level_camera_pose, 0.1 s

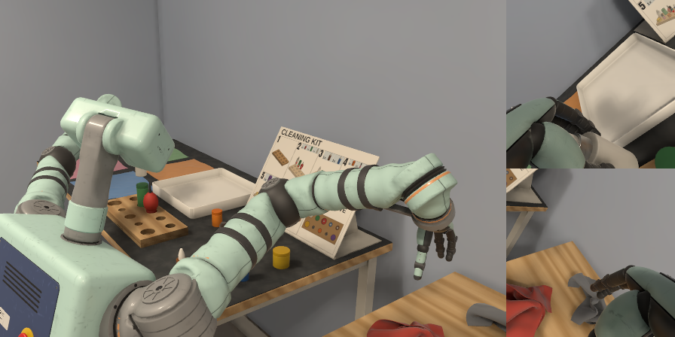R 309 428 767, 0 100 0, 70 0 72, 81, tips 13 -10 103, 18 89 104, 3 90 105. L -366 487 1571, 0 100 0, -69 0 -73, 29, tips 13 -18 104, 18 -58 105, 3 -60 106. Base. Camera 1461, 0 32 95, 100 0 0
R577607442500600500570500572081t500500500i500500500m500500500 L408622643500600500431500427029t500500500i500500500m500500500 B500500500

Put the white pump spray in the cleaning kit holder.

L402628644500600500433499426014t501485496i499510498m500506498
